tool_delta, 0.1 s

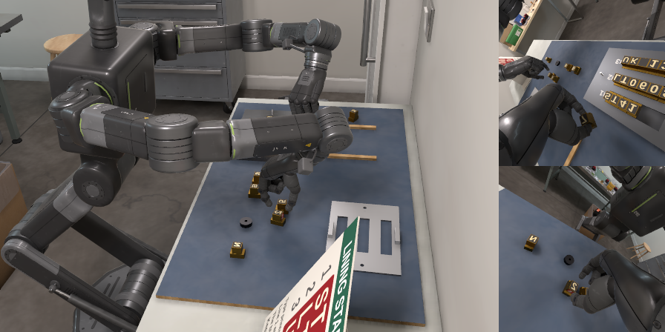R 31 727 954, -1 100 0, -92 -1 39, 17, tips 15 24 125, 15 70 126, 7 43 74, -10 41 66, -22 39 60. L 115 696 1260, 15 99 2, 61 -11 78, 8, tips 15 -30 124, 16 -60 125, 7 -45 63, -10 -42 56, -22 -41 51. Base. Camera 1670, -2 55 84, 100 5 0

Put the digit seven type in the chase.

R500500500500500500501t500500500i500500500m500499499r500500500l501500500 L539515497504493547492t501489497i501511497m500501500r500500500l501501501 B500500500
